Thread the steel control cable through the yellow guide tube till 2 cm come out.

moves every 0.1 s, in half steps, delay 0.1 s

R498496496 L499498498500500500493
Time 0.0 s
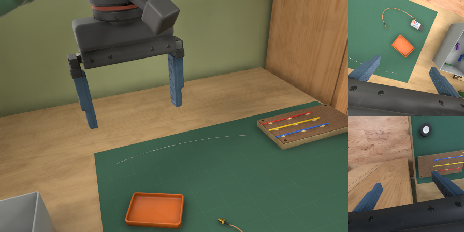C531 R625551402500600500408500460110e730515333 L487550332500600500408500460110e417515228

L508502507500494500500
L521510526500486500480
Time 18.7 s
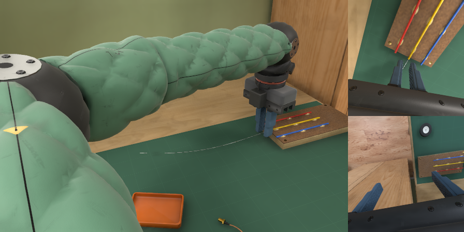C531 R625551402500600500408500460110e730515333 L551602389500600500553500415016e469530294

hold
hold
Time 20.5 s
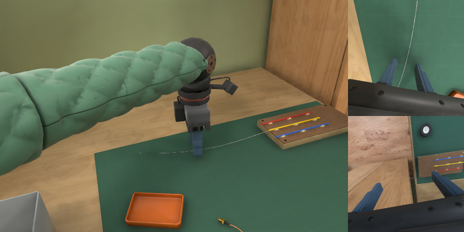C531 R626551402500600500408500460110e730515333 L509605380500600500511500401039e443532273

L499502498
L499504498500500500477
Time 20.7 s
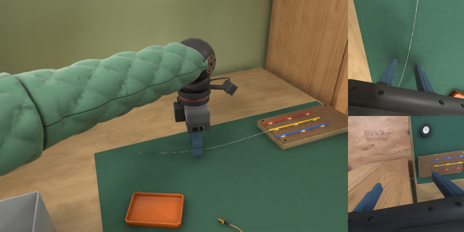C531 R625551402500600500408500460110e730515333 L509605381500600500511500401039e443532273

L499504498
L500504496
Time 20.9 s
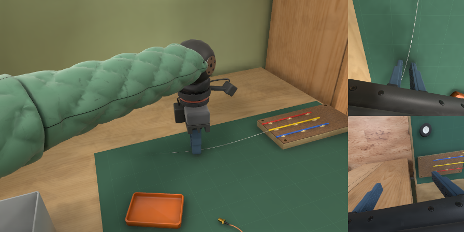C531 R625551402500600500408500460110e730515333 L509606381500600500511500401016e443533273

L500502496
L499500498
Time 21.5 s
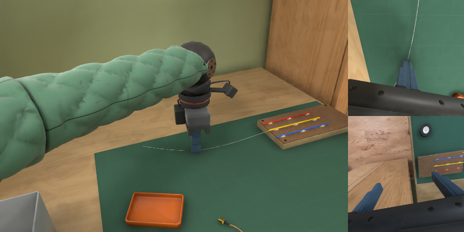C531 R626551402500600500408500460110e730515333 L509607381500600500511500401000e443533273

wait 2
L513494499500498500500
L526490499500496500500
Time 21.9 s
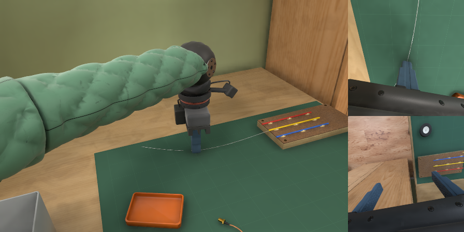C531 R626551402500600500408500460110e730515333 L509607381500600500511500401000e443533273

L545486501500492500500
L556482502500490500500
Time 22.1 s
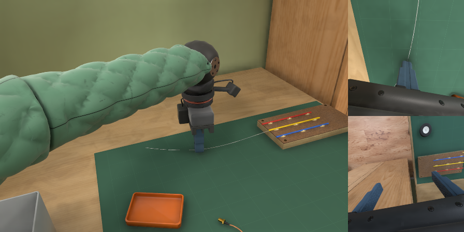C531 R625551402500600500408500460110e730515333 L512606381500600500512500401000e444533275

L562482506500490500500e543496540
L562484509502490499500e542498538
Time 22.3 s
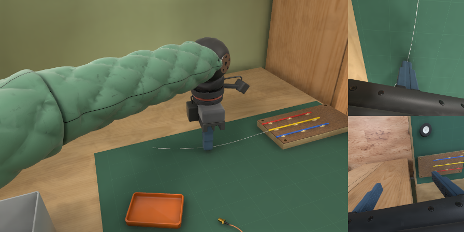C531 R626551402500600500408500460110e730515333 L518605381500600499516500401000e447533277

L562488511502490499500e545500539
L562490511500488500500
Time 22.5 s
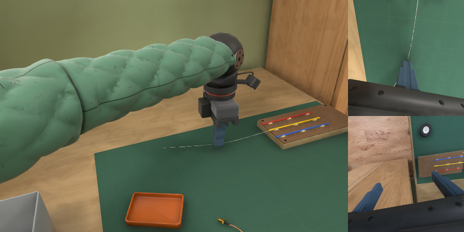C531 R626551402500600500408500460110e730515333 L524603382500600500519500402000e450531280

L561490513500488500500
L561492513500490500500
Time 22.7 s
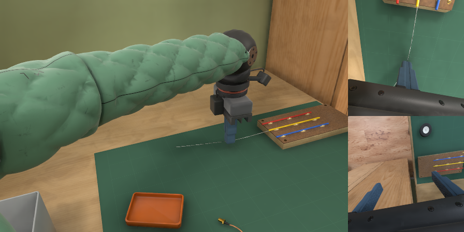C531 R625551402500600500408500460110e730515333 L531603384500600500524500403000e455530284

L552494513502492499500
L543496511502492499500
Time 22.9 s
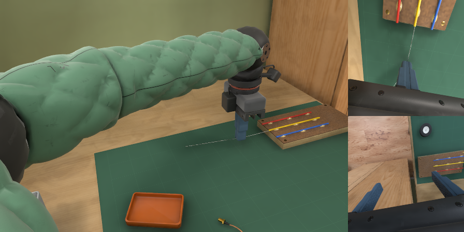C531 R626551402500600500408500460110e730515333 L538602385500600500527500404000e459531287

L529496506
L521496503500496500500
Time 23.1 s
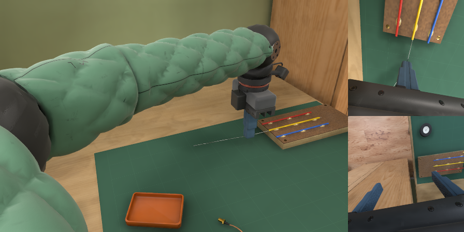C531 R626551402500600500408500460110e730515333 L542602387500600500530500405000e462531289

L510496502e519504513
hold
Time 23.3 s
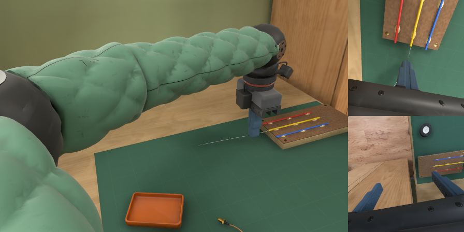C531 R626551402500600500408500460110e730515333 L545602388500600500531500405000e464531291

hold
hold
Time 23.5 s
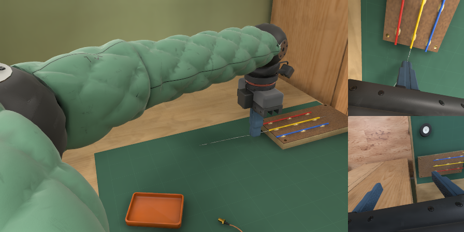C531 R626551402500600500408500460110e730515333 L545602388500600500532500405000e464530291

L499496498500500500516
hold
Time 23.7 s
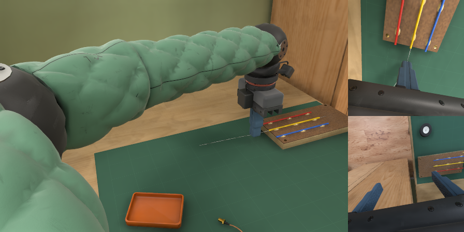C531 R626551402500600500408500460110e730515333 L545602388500600500532500405000e464530291

hold
hold
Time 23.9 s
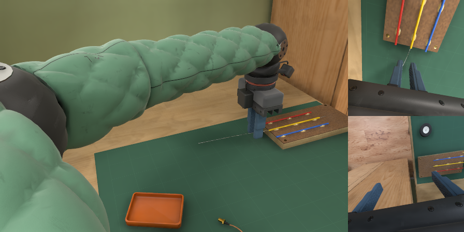C531 R626551402500600500408500460110e730515333 L545602388500600500532500405016e465530291

L500496496500500500521
L498492496
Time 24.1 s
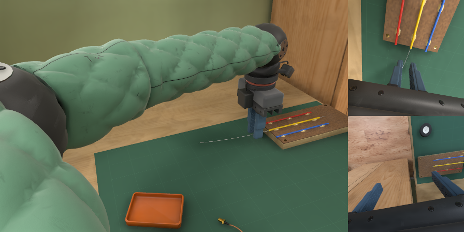C531 R626551402500600500408500460110e730515333 L545602388500600500532500405026e465530291

L499482498500500500521
L495450498
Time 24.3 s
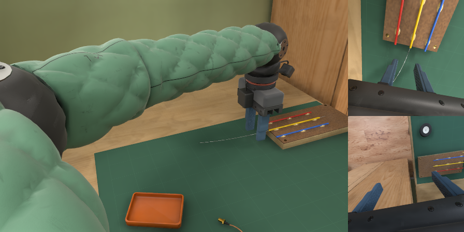C531 R625551402500600500408500460110e730515333 L545601388500600500532500405047e465530291

L490418493500500500513
L480408490e498462492
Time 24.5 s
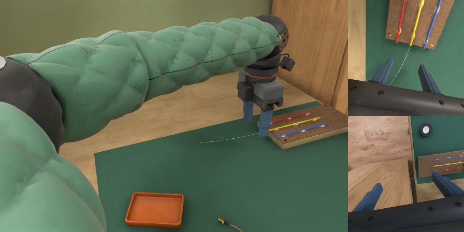C531 R625551402500600500408500460110e730515333 L545598388500600500532500405057e464528291

R498496496 L474422488
L471444489
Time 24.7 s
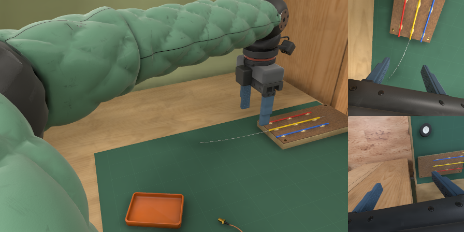C531 R626551402500600500408500460110e730515333 L543586387500600500532500405070e463523289

L473464490
L483482492
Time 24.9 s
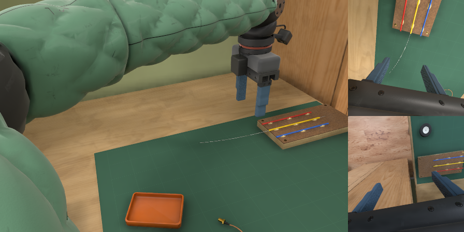C531 R625551402500600500408500460110e730515333 L540581386500600500532500405070e461520287

hold
hold
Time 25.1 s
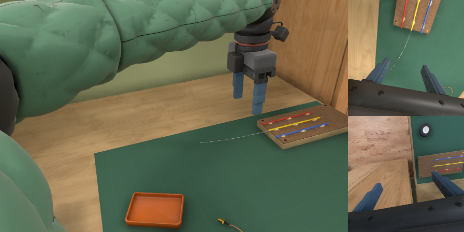C531 R625551402500600500408500460110e730515333 L538580386500600500532500405070e460519286

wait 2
L498496496
hold
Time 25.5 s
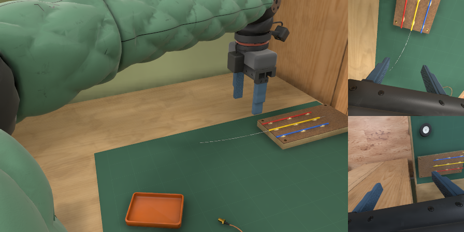C531 R625551402500600500408500460110e730515333 L538579385500600500532500405070e460519286

L498496496
L498496496
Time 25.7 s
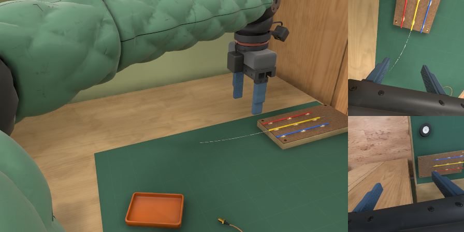C531 R625551402500600500408500460110e730515333 L538579385500600500532500405070e460519286

hold
hold
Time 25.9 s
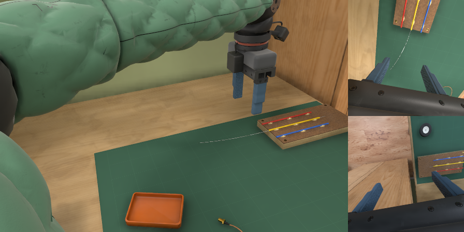C531 R625551402500600500408500460110e730515333 L538579385500600500532500405070e460519285

hold
hold
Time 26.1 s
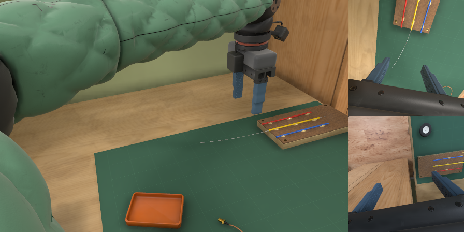C531 R625551402500600500408500460110e730515333 L538579385500600500532500405070e460519285

hold
hold
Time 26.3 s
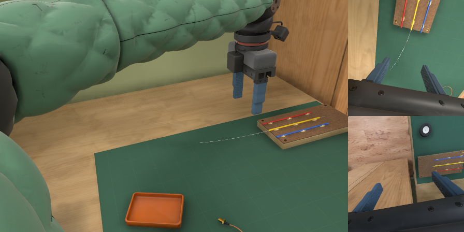C531 R625551402500600500408500460110e730515333 L538579385500600500532500405070e460519285

done
